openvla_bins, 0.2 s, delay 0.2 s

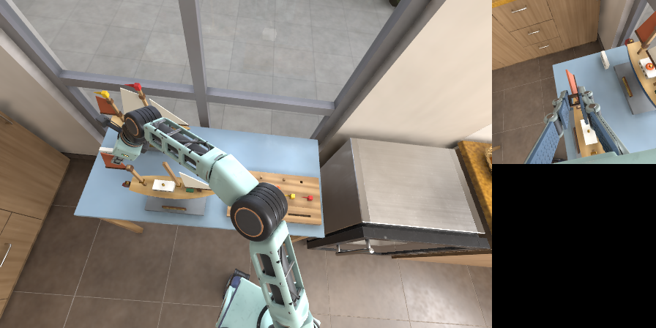R -427 -25 745, -64 28 72, 7 -91 42, 18. Base. Camera 1076, 8 -42 -91

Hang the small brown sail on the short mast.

126 135 145 128 128 128 1 128 128 128
